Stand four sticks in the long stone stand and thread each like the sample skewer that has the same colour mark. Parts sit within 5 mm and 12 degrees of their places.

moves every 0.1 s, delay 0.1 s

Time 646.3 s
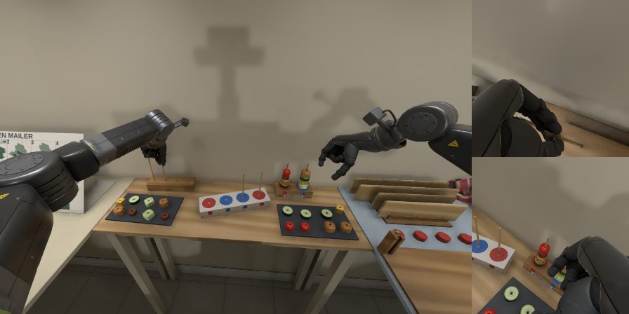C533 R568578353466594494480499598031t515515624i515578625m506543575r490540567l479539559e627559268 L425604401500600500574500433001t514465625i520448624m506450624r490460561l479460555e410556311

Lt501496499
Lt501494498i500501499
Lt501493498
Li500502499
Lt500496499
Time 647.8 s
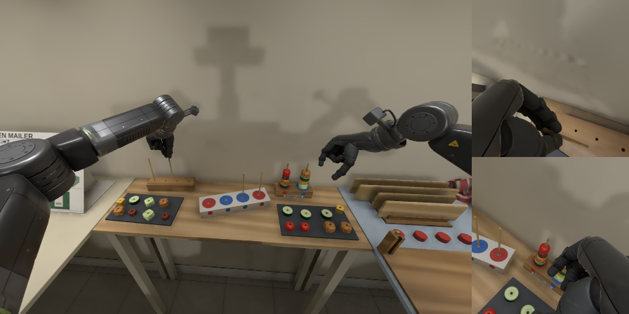C533 R568578353466594494480499598031t515515624i515578625m506543575r490540567l479539559e626559268 L442592393500600500574500433000t515460625i521446625m506449625r490460561l479460555e413550312

L555501473
L554501473e526497510
L555500473e529496510
L554500473500500500500e532496510
L553501474e535494509
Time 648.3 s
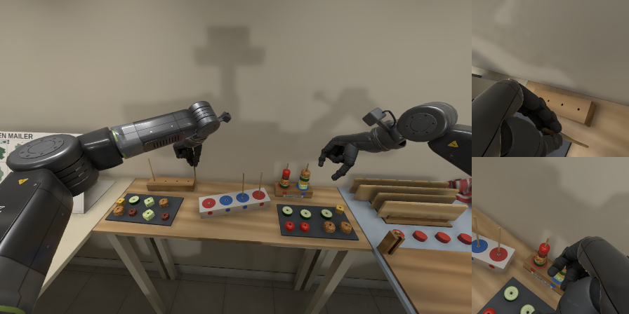C533 R568578353466594494480499598031t515515624i515578625m506543575r490540567l479539559e626559268 L469592380500600500574500433000t515460625i521446625m506449625r490460561l479460555e425549317

L550500476e534484505
L544501478e532483503
L532500483e525485501
L518499490e516490500
L507499496
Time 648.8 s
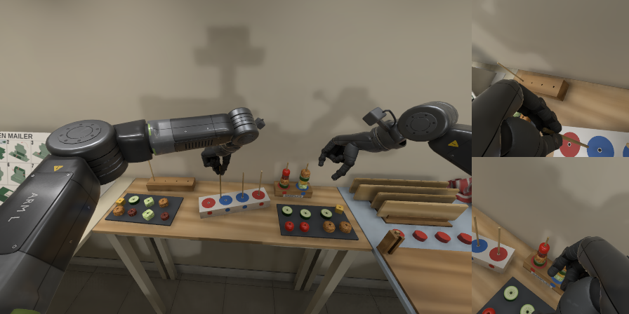C533 R568578353466594494480499598031t515515624i515578625m506543575r490540567l479539559e626559268 L490593370499600501574501433000t515460625i521446625m506449625r490460561l479460555e438542319

L500499499
hold
hold
hold
hold
hold
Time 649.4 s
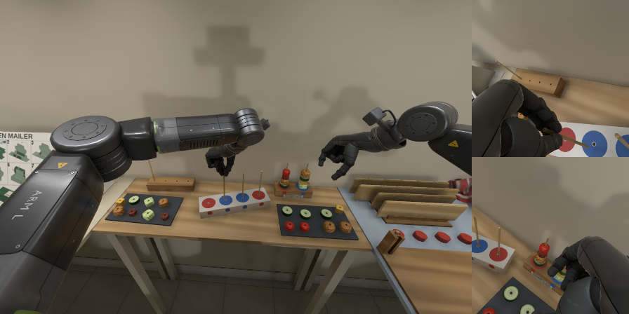C533 R568578353466594494480499598031t515515624i515578625m506543575r490540567l479539559e626559268 L492593370500600500574500433000t515460625i521446625m506449625r490460561l479460555e439542319

L498499499
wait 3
L501501502
L502504505
L503505505
L501504504
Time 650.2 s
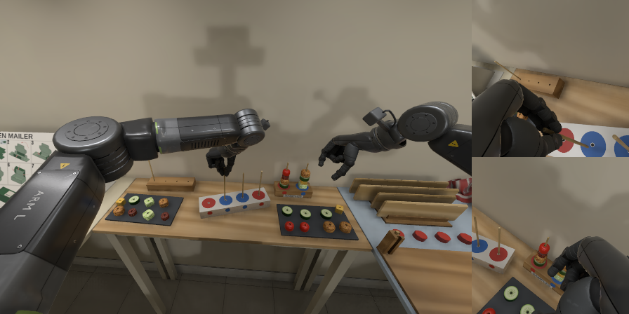C533 R568578353466594494480499598031t515515624i515578625m506543575r490540567l479539559e626559268 L492594371500600500574500433000t515460625i521446625m506449625r490460561l479460555e440543319

L500503502
L499503500
L499504499
L499505499
L498508498
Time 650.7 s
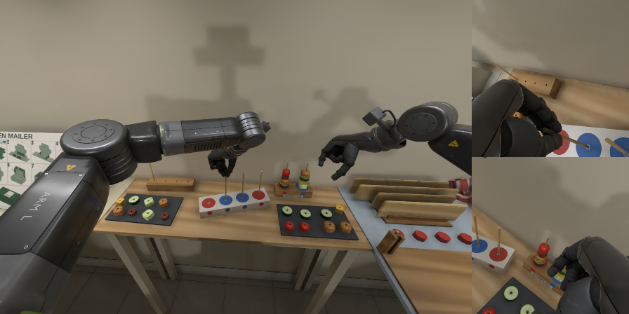C533 R568578353466594494480499598031t515515624i515578625m506543575r490540567l479539559e626559268 L493597372500600500574500433000t515460625i521446625m506449625r490460561l479460555e441544319

L497511498
L496513498
L497513499
L498509499
hold
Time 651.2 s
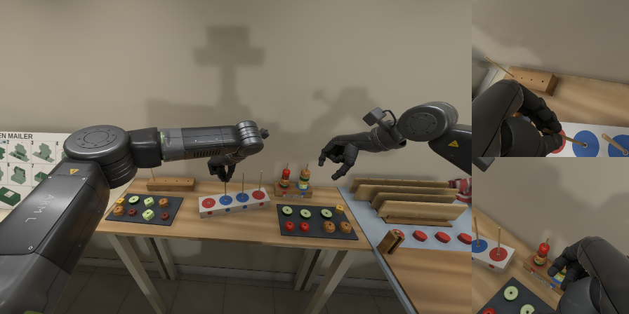C533 R568578353466594494480499598031t515515624i515578625m506543575r490540567l479539559e626559268 L492603372500600500574500433000t515460625i521446625m506449625r490460561l479460555e440548320

hold
hold
Lt501501500i500501500m500501500
Lt502501500i500501500m500501500
Lm500500499
Lt501501500m500499500
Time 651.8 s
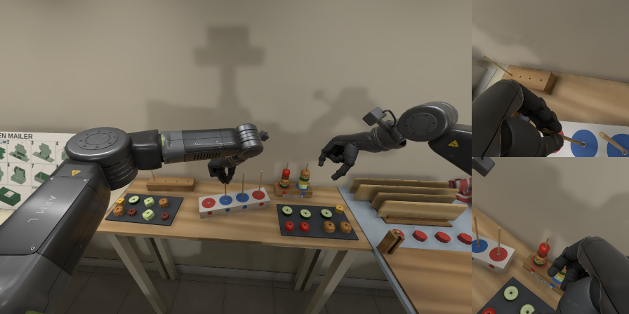C533 R568578353466594494480499598031t515515624i515578625m506543575r490540567l479539559e626559268 L492603372500600500574500433000t516462625i521446625m506450625r490460561l479460555e440548320

Li500500499
hold
Lt500501500
Lt499501500i500500501
Lm500501500
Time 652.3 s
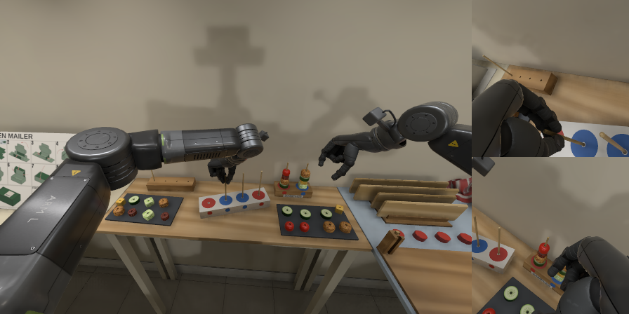C533 R568578353466594494480499598031t515515624i515578625m506543575r490540567l479539559e626559268 L492603372500600500574500433001t516463625i521446624m506449625r490460561l479460555e440548320

Lt499501500
hold
hold
R496507501500501500500t500496500i500505500 L498499500t498507500
R492516503500502500500 L497497501
R486530505500503500500 L497489501t499505499
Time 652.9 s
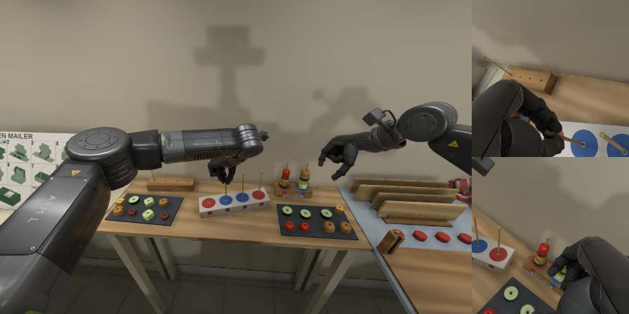C533 R567580354466594494481499598034t515513624i515581625m506543575r490540567l479539559e626560269 L492603372500600500574500433005t514468625i521446625m506450625r490460561l479460555e440548320

R482538508500504500500 L497480500
R479546509500505500500 L493476497e495486497
R479545510500505499500 L485479496
R478546509500505499500 L469487502
R478546510500505500500 L454495512
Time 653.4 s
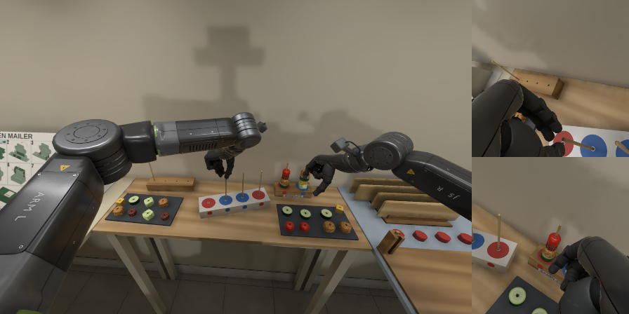C533 R558600358466594496488500599037t515511624i515583625m506543575r490540567l479539559e622568273 L488595372500600500574500433008t514471624i521446625m506450625r490460561l479460555e434543318

R478547510500505500500 L446500519
R480544509501504500500 L445500520e466501491
R486535506501503500500 L446498520e469499490
R493525502 L447497520e472500490
R497512500 L447498520e474502490
